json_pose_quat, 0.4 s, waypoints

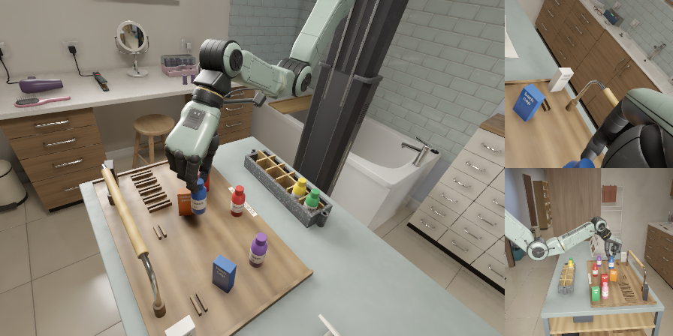R 750 187 156, 1 0 -100, 89 46 1, 8, tips 19 36 148, 21 73 150, 8 54 76, -14 51 68. Base. Camera 966 550 527, -57 -55 -61, -75 65 12
{"arm": {"position": [0.750, 0.187, 0.156], "rotation": [0.005, 0.518, 0.856, 0.002], "gripper": 0.008, "thumb": [0.019, 0.036, 0.148], "index": [0.021, 0.073, 0.150], "middle": [0.008, 0.054, 0.076], "ring": [-0.014, 0.051, 0.068]}, "base": [0.000, 0.000, 0.000]}

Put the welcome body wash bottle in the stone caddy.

{"arm": {"position": [0.667, 0.177, 0.202], "rotation": [0.000, 0.523, 0.852, -0.001], "gripper": 0.000, "thumb": [0.020, 0.045, 0.146], "index": [0.022, 0.065, 0.148], "middle": [0.008, 0.053, 0.076]}}
